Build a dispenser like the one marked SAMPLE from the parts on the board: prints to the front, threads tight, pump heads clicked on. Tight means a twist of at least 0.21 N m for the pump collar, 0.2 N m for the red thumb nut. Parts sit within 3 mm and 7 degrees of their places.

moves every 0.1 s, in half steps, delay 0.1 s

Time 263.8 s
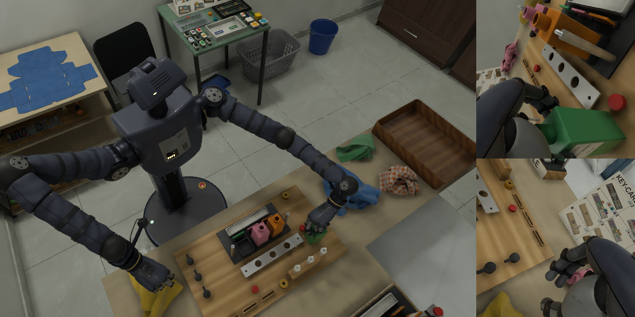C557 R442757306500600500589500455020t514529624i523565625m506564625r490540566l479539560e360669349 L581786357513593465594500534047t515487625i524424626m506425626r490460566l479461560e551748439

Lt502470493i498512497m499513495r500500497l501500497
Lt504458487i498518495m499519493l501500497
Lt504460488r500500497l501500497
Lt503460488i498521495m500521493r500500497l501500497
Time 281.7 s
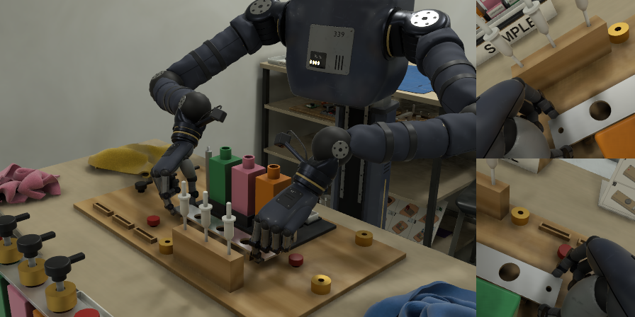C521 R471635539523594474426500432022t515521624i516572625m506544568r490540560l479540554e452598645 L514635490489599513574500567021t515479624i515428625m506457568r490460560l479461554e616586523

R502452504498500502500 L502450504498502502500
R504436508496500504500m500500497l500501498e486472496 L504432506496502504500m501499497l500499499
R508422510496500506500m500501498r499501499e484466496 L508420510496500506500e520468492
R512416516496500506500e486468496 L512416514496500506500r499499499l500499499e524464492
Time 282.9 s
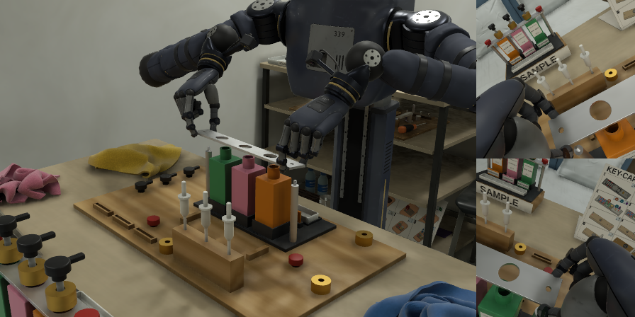C521 R483597553514593466427487433022t515521624i516572625m506545563r490543556l478541551e446585645 L526597504479598504573512567022t515478624i515428625m506455562r490457556l478458551e632572522

R508522510 L508522508
L502512502
R500504500
R500500500498500500500 L500500502
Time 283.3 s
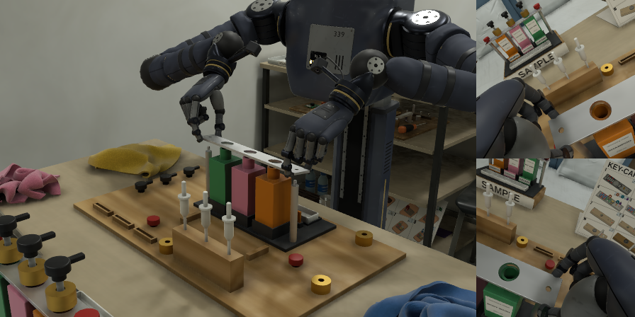C521 R484601555514593466427486433022t515521624i516572625m506545563r490543556l478541551e446587647 L528601506478598504573514567022t515478624i515428625m506455562r490457556l478458551e636574524

hold
hold
R498502500500498500500 L500502500
R496506500498498502500 L500506500
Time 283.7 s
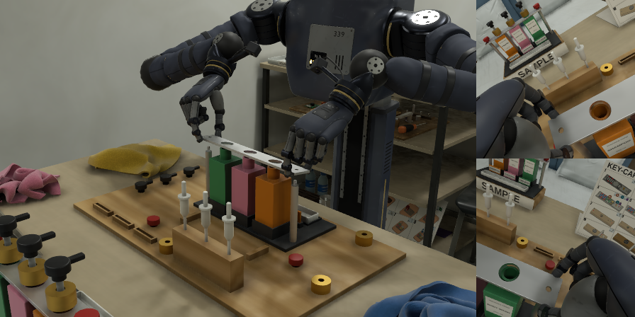C521 R484601555514593465427486433022t515521624i516572625m506545563r490543556l478541551e446587647 L528601506479598504573514567022t515478624i515428625m506455562r490457556l478458551e636574524

R494506498 L498504498498498502500
R494502496500500500500 L494502496
R494500496502500498500 L496502496502500498500
R498502498502500498500
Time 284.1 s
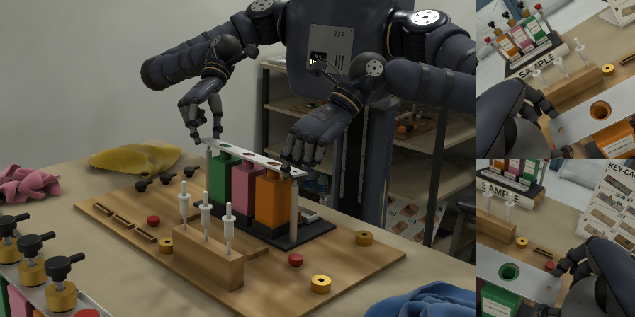C521 R483602555513593465427485433022t515521624i516572625m506545563r490543556l478541551e446588648 L527602506478597503573515567022t515478624i515428625m506455562r490457556l478458551e636574524

R500504500504500496500 L500502498504500496500
R500504502506500494500 L500504500506500494500
R498502500506500492500 L500504500506500492500
R500504500508500492500 L500504500508500490500
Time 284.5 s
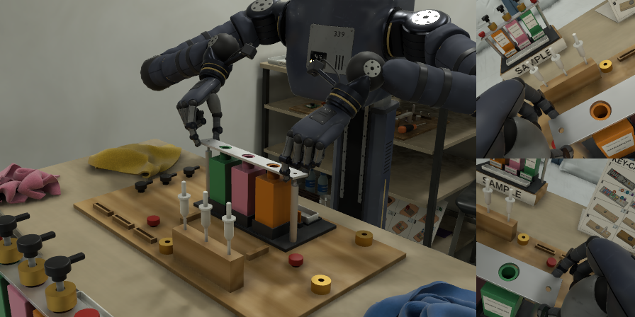C521 R483603554517593468427490432022t515521624i516572625m506545563r490543556l478541551e446588647 L527603506481598507573509567022t515478624i515428625m506455562r490457556l478458551e634574523

R500506500508500492500 L500504500508500490500
R498504500506500492500e498492498 L500504500508500492500
R500502500504500494500
hold
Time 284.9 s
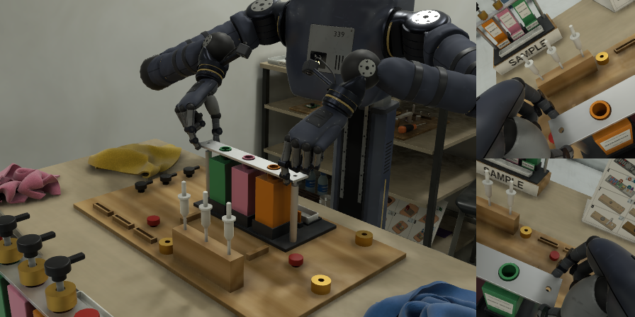C521 R483604554523594473427498432022t515521624i516572625m506545563r490543556l478541551e446587647 L527604506488598512573501568022t515478624i515428625m506455562r490457556l478458551e631574522

L500500500
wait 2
R500504502 L500504500
R500508502 L502506500
R500510500 L502508500502500498500
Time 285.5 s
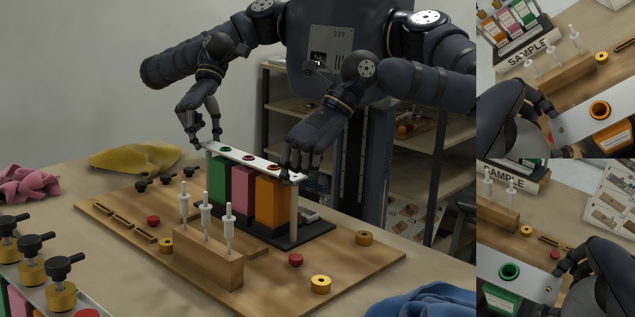C521 R483605554523594473427499432022t515521624i516572625m506545563r490543556l478541551e446587647 L527605506488598512574501568022t515478624i515428625m506455562r490457556l478458551e631574522

R498510500 L500510500
R498510500 L500510500500500500500
R498510502 L500510500
R500506502
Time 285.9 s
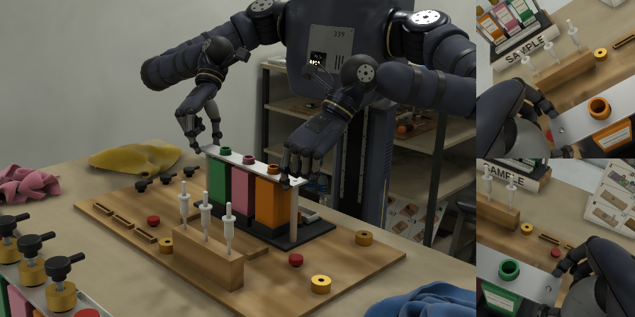C521 R483607554523594473427499432022t515521624i516572625m506545563r490543556l478541551e446588648 L527607506489598513574500568022t515478624i515428625m506455562r490457556l478458551e631575522

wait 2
Rt501514497i501487497 Lt501487497i502513497
R500498500t500501500i500499500 L502498500t500499500i500501500
R500496500t500498500i500501500 L502496500t500501500i500499500
R500494500t500497500i500502500 L500494500t500502500i500498500
